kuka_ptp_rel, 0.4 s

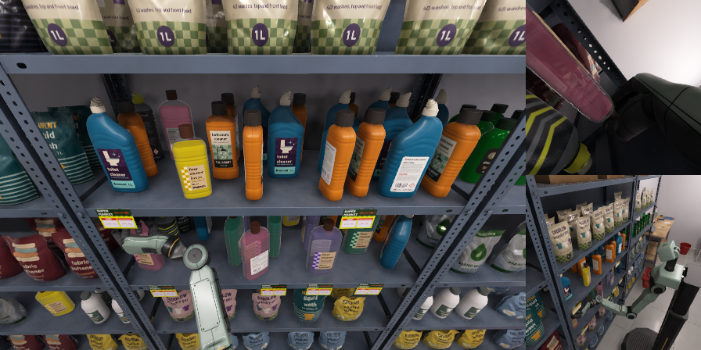R joints -24 18 101 81 -49 -162, 630 425 1028, 78 56 28, -59 81 0, 25, tips 21 34 148, 31 78 150, 9 78 150, -14 52 67. Torso joints 509. Base. Head 0 31. Camera 121 1 1512, 85 0 -52, 0 -100 0

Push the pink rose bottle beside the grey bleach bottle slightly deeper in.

PTP_REL {A1 0.35, A2 1.72, A3 -3.31, A4 1.85, A5 -0.55, A6 -2.23}
GRIP(10.2)
SET_thumb({thumb_x -1.1, thumb_y -0.4, thumb_z -0.1})
